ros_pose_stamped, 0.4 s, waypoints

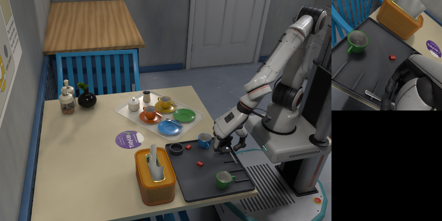R 426 213 785, -24 2 -97, 97 -7 -24, 4, tips 24 47 154, 26 83 156, 9 61 104, -14 57 93, -31 56 84. Base. Camera 951 1082 1655, -22 -79 -57, -97 25 3
pose: {position: {x: 0.4259, y: 0.2133, z: 0.7850}, orientation: {x: -0.726, y: -0.677, z: 0.082, w: 0.091}}
gripper: {position: 0.0037}
thumb: {thumb_x: 0.0243, thumb_y: 0.0472, thumb_z: 0.1538}
index: {index_x: 0.0256, index_y: 0.0830, index_z: 0.1556}
middle: {middle_x: 0.0088, middle_y: 0.0614, middle_z: 0.1040}
ring: {ring_x: -0.0144, ring_y: 0.0572, ring_z: 0.0929}
little: {little_x: -0.0305, little_y: 0.0556, little_z: 0.0840}
base: {forward: 0.0000, left: 0.0000, turn_left: 0.000}

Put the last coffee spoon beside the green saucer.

pose: {position: {x: 0.4225, y: 0.2127, z: 0.7833}, orientation: {x: -0.724, y: -0.677, z: 0.088, w: 0.097}}
gripper: {position: 0.0030}
thumb: {thumb_x: 0.0243, thumb_y: 0.0488, thumb_z: 0.1540}
index: {index_x: 0.0255, index_y: 0.0842, index_z: 0.1568}
middle: {middle_x: 0.0087, middle_y: 0.0624, middle_z: 0.1054}
ring: {ring_x: -0.0144, ring_y: 0.0573, ring_z: 0.0939}
little: {little_x: -0.0294, little_y: 0.0554, little_z: 0.0846}
